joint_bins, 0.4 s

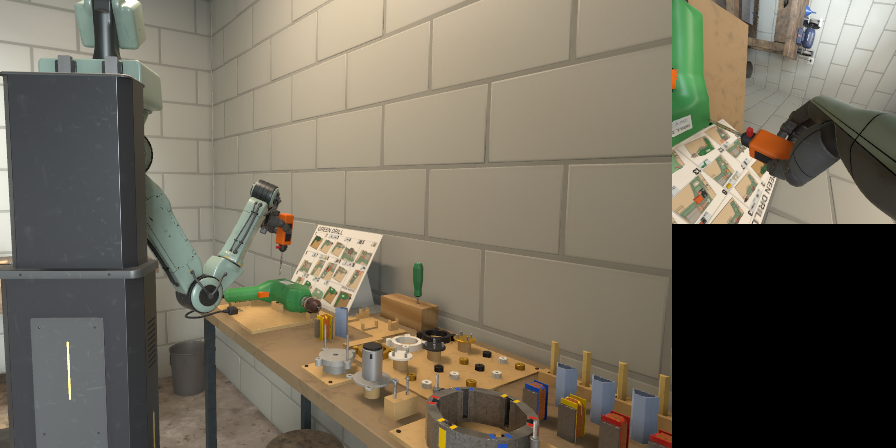R joints 48 23 123 42 -88 -95, 586 -346 271, 65 -59 -47, 67 74 0, 35, tips 25 28 148, 30 83 150, 8 81 150, -14 52 67. Torso joints 644. Base. Camera -1029 -437 431, 99 -6 -9, -6 -100 1

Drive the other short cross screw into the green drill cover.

111 132 114 107 146 132 44 127 128 128 128 128 128 128 128 128 128 128 128 128 128 128 128
